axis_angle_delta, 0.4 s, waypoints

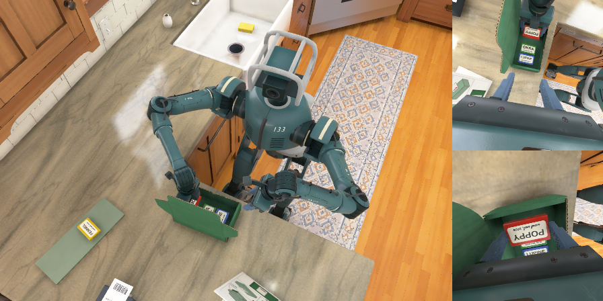R 493 -121 81, 0 0 -100, -99 -15 0, 84. L 449 118 291, 9 -47 -88, -99 -15 -2, 53. Base. Camera 916 343 1402, -45 -30 -84, -53 85 -2

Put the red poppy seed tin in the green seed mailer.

right position: 0.0 0.2 -5.3; rotation: 0.01 -0.09 -1.00 0.1; gripper: 8.0
left position: 6.0 -2.2 -2.8; rotation: -0.93 -0.36 -0.04 10.2
base: 0.0 0.0 0.0
